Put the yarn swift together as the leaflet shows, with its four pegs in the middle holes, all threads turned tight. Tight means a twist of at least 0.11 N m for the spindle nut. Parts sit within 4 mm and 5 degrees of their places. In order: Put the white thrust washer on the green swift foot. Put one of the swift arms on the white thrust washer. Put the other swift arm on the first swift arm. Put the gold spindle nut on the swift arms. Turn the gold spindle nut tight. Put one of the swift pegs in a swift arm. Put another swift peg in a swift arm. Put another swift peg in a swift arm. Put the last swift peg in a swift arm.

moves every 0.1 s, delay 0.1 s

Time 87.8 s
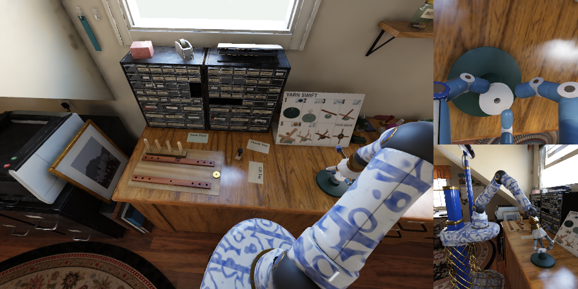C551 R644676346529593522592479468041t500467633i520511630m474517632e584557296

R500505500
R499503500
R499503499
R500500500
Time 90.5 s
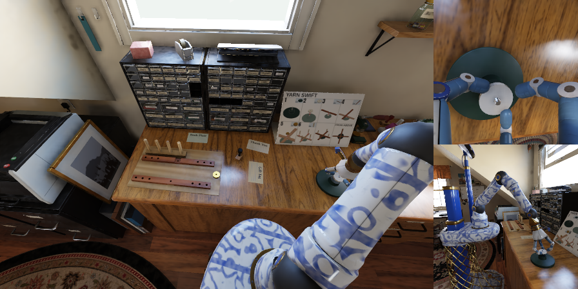C551 R644678346529593522592479468042t500467633i520511630m473516633e585558297

R500500499
hold
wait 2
R500501500
R500503500
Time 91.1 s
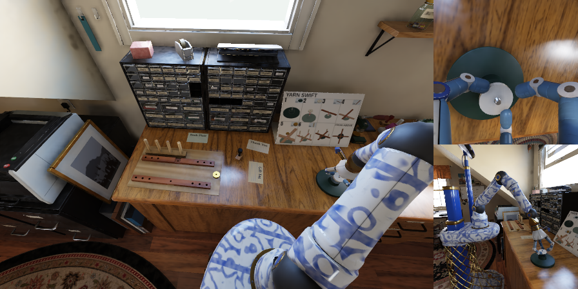C551 R644678346529593522592479468042t500467633i520511630m473516633e585558297

R500504500
R500505500
R500505499
R500505499
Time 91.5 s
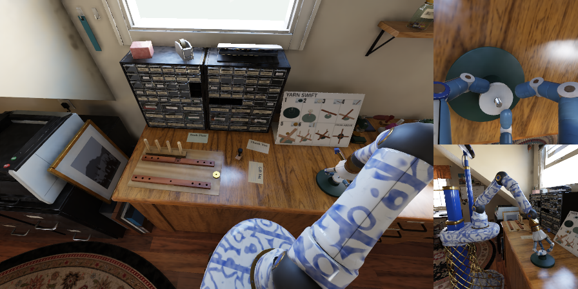C551 R644679346529593522592479468042t500467633i520511630m473516633e585559297

R500505500
R500505500
R500505500
R500505500
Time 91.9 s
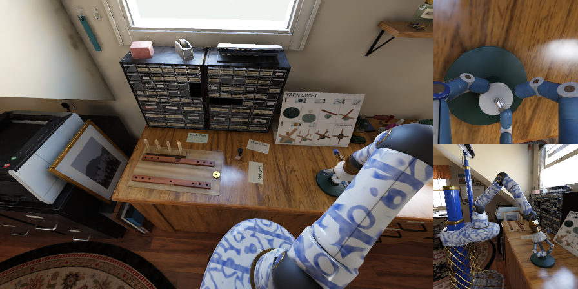C551 R644682346529593522592479468042t500467633i520511630m473516633e586560298

R500505500
R500505500
hold
R500500500
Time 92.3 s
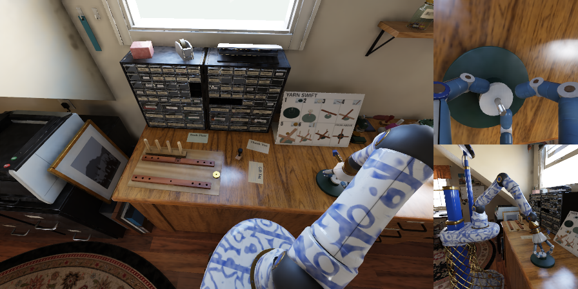C551 R644683346529593522592479468042t500468633i520511630m473517632e587561299

hold
hold
Rm507491495
hold
